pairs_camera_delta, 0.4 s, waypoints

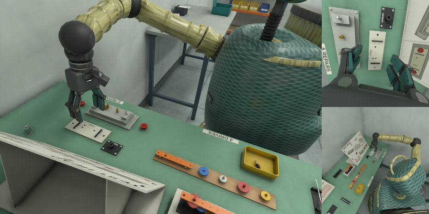R -241 10 618, -9 83 55, -58 40 -71, 76. Camera 1329, 6 -76 -64

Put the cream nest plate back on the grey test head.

position x=-14 y=+36 z=+17 rotation rx=+7.7 ry=-8.3 rz=-8.6
